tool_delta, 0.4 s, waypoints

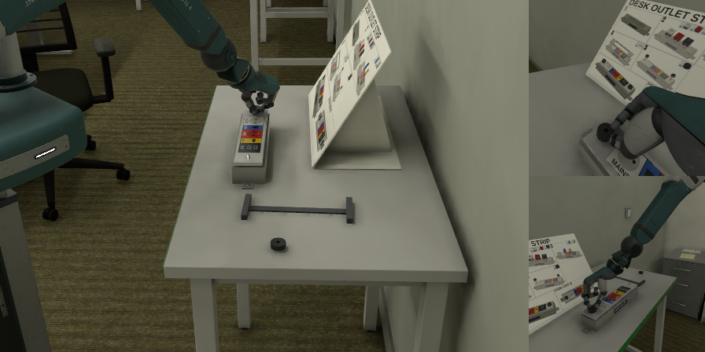R -26 621 1458, -14 91 40, 95 1 31, 0, tips 9 40 121, 16 58 123, 6 45 62. Base. Camera 1536, -1 48 88, 100 2 0

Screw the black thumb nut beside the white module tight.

R507500503499504503500t510528487i506469485m500500500
